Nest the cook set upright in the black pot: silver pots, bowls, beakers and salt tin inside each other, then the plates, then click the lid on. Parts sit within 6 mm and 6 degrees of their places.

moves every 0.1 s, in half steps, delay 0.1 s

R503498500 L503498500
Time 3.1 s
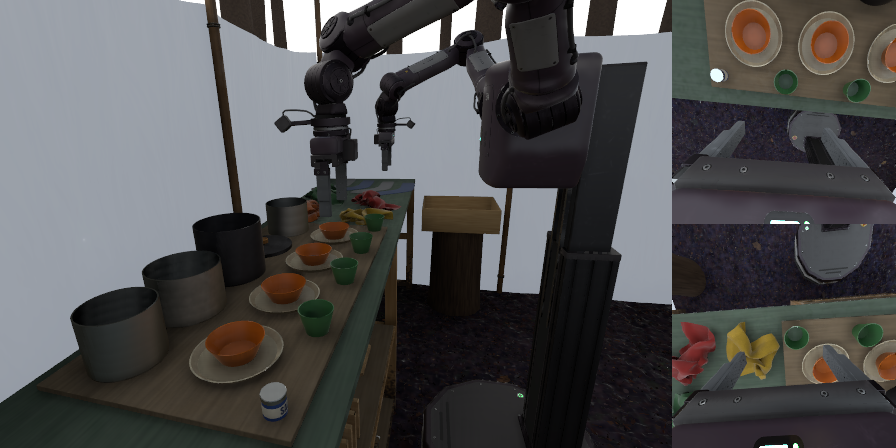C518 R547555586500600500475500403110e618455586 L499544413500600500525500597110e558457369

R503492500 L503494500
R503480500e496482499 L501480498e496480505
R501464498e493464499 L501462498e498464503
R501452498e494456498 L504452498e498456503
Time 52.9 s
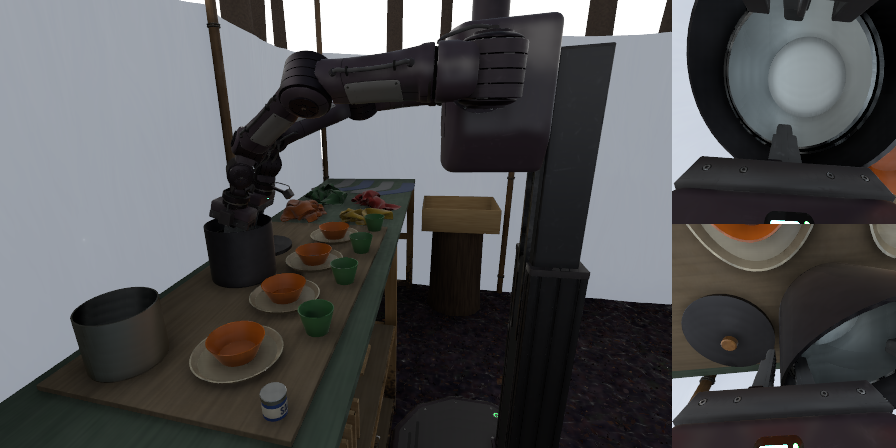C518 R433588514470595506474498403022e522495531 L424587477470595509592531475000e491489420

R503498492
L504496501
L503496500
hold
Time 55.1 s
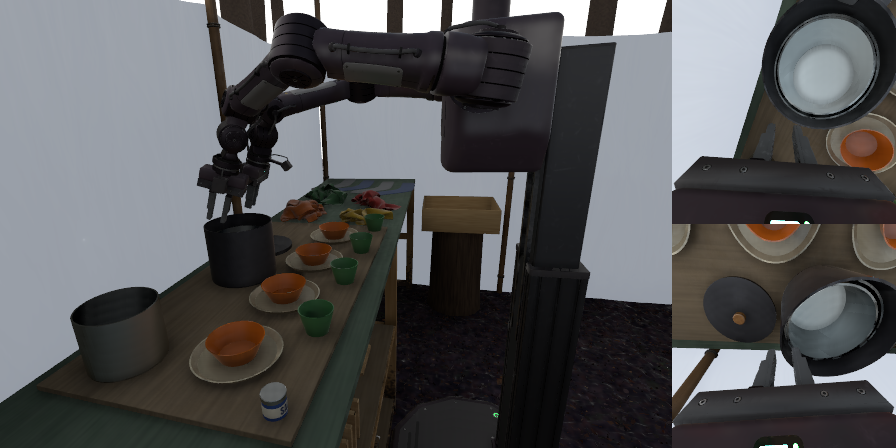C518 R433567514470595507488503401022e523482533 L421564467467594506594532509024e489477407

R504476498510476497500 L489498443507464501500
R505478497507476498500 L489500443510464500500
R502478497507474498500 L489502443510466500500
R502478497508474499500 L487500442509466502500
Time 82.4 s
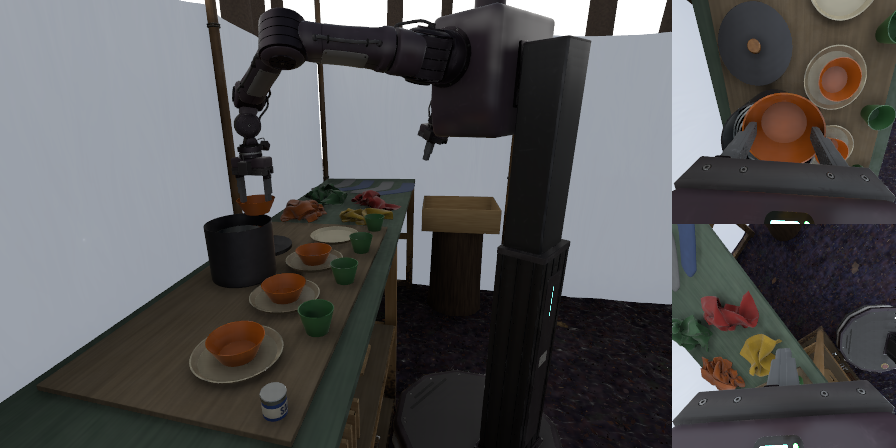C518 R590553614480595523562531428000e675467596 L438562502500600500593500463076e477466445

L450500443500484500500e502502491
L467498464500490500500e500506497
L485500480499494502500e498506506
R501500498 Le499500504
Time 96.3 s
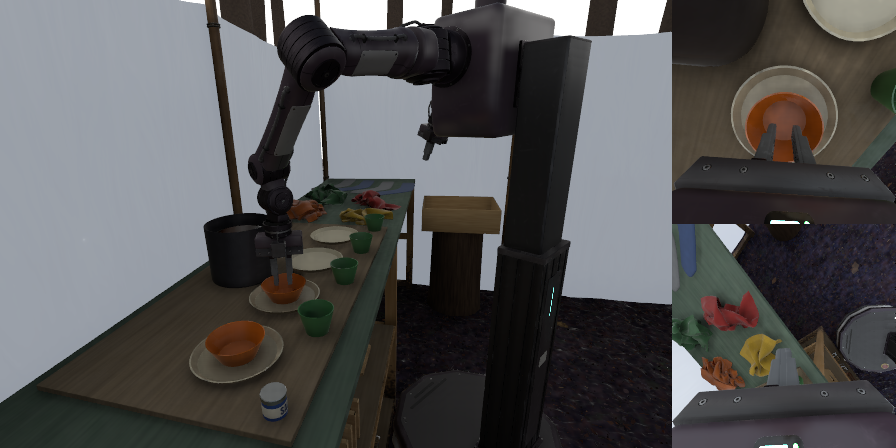C518 R590553614480595523562531428000e675467596 L464603452500600500600500508022e492478411

L501506498500502500540
L501502498500502500535
hold
L501500498500502500500
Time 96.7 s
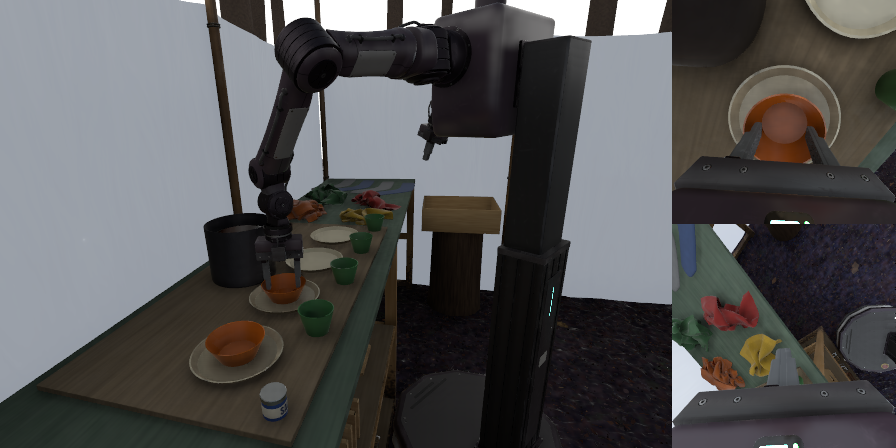C518 R590553614480595523562531428000e675467596 L464605452500600500600500507062e491478412

hold
L501498498502502501500
L501498498502504501500
L501490498
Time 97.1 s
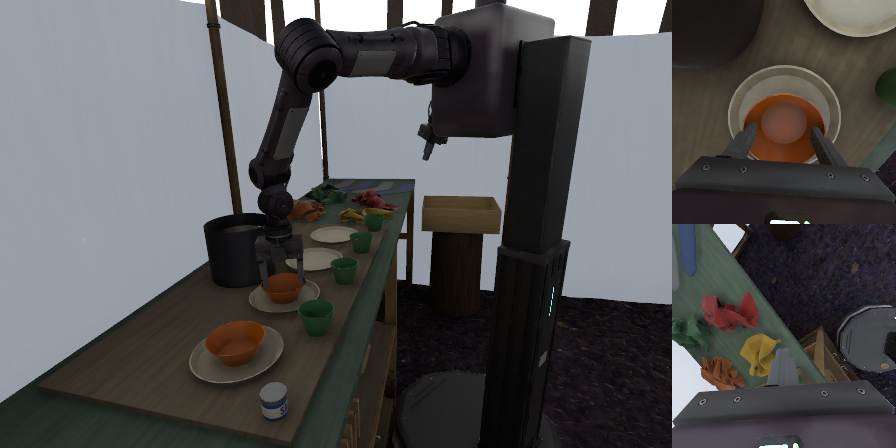C518 R590553614480595523562531428000e675467596 L464605452500600500600500505076e491478412

L500472500
L499448502
L498426503500502500500e525486469
L495412506500506500500
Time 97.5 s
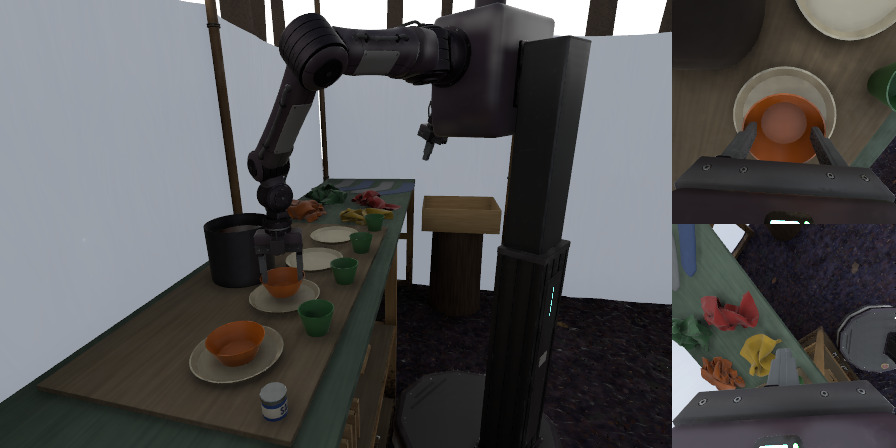C518 R589553614480595523562531428000e675467596 L464599452500600501600500504076e495477408

L491408511498508499500
L482406519498510499500
L477408526500512500500
L469418537500514500500
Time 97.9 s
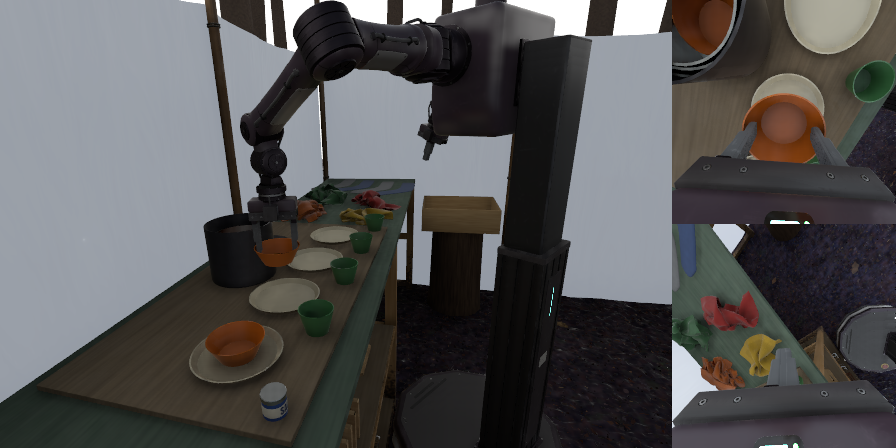C518 R590553614480595523562531428000e675467596 L461579455500600500600500498076e500475403

L458432551500514500500
L446454562500512500500
L441474568500512500500
L438488573500512500500
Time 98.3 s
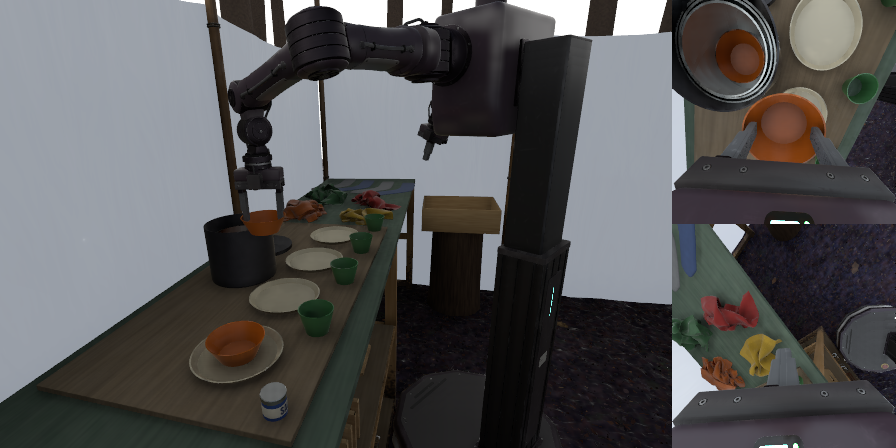C518 R590553614480595523562531428000e674467596 L452564466500600500599500488076e494475409

L438496573500512500500
L437498570500512500500
L440498567500510500500
L451498556499508502500e472496577
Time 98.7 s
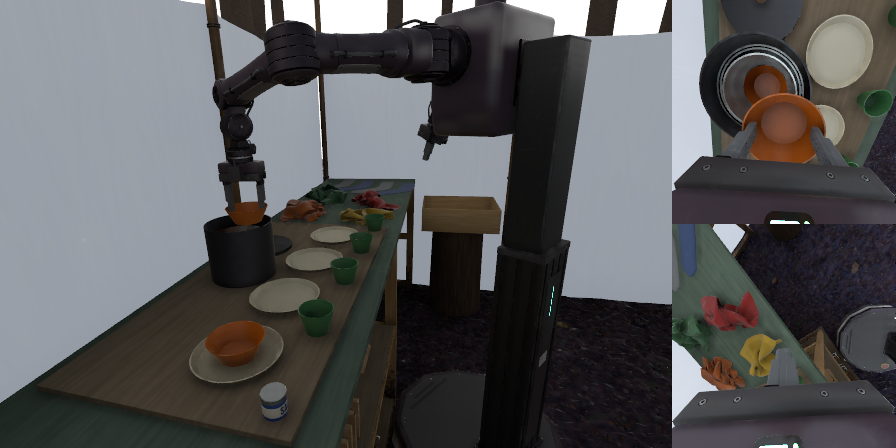C518 R590553614480595523562531428000e675467596 L437562483501600500598500479076e482476427

L468498538500508503500e480492555
L480496520e491492531
L493498505
hold
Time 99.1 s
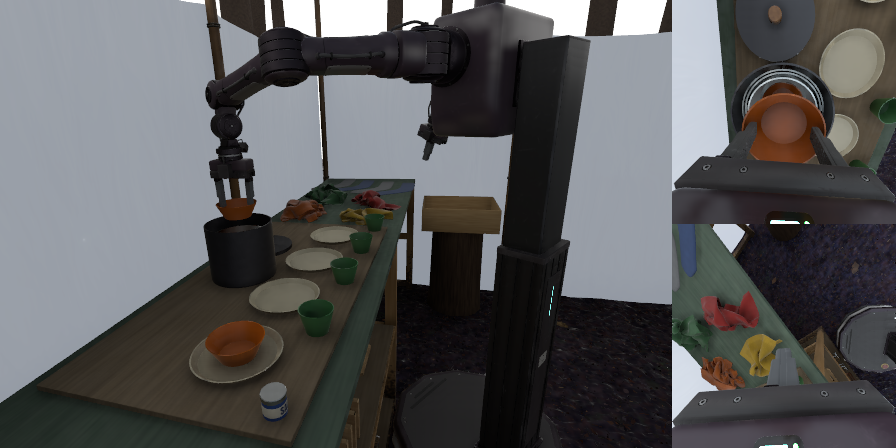C518 R590553614480595523562531428000e675467596 L429562492500600500596500473076e478474440

hold
hold
hold
L500520497
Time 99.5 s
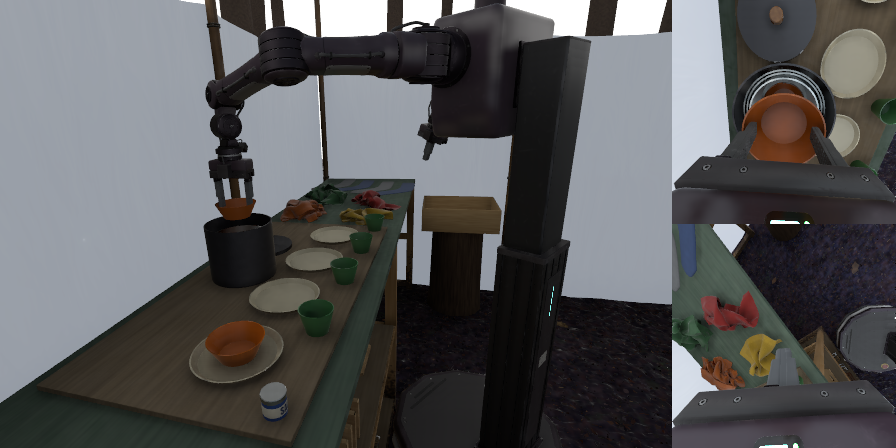C518 R590553614480595523562531428000e675467596 L429562492500600500596500473076e478474440

L500544497498500499500
L502570497
L501590498
L500602497
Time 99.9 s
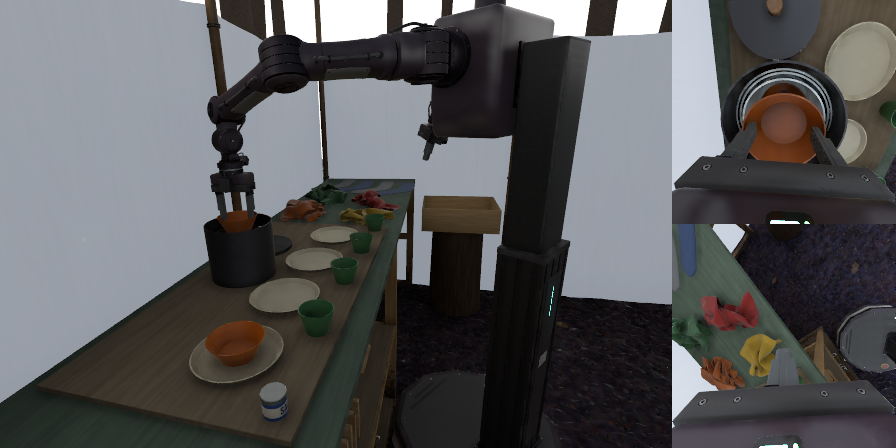C518 R590553614480595523562531428000e675467596 L429571492500600499596500473076e477477443

L501602498
L501586498
L501566498
L501544498
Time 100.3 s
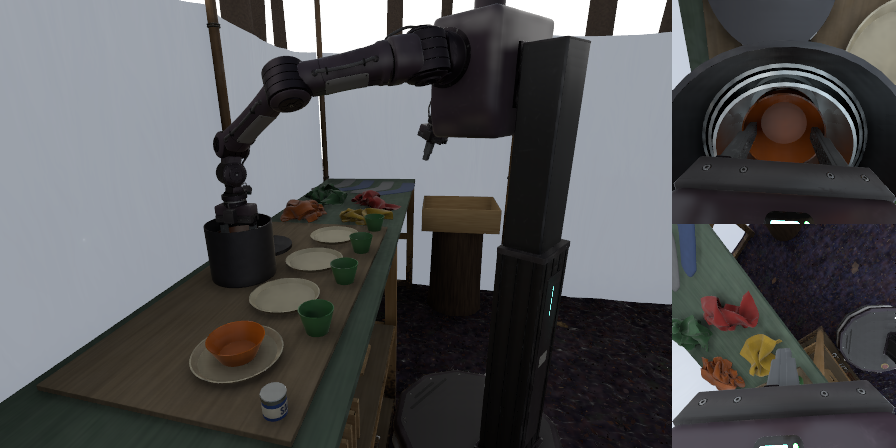C518 R590553614480595523562531428000e675467596 L429595492501600499596499473076e477486450

L502526497
L501510498
hold
hold
